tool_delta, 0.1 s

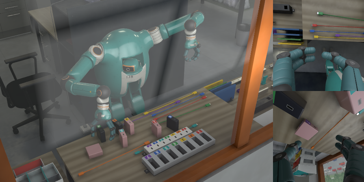R -224 1121 1265, -8 91 -41, 94 -7 -34, 93, tips 0 -56 146, 12 54 147, -12 54 147. L 321 988 1815, 8 99 -13, -85 0 -52, 14, tips 0 16 130, 12 -15 131, -12 -15 131. Base. Camera 1233, -2 55 83, 100 4 0

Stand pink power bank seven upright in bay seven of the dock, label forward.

R499494505507504516501t500500500i500500500m500500500 L500500500t500500500i500501500m500501500
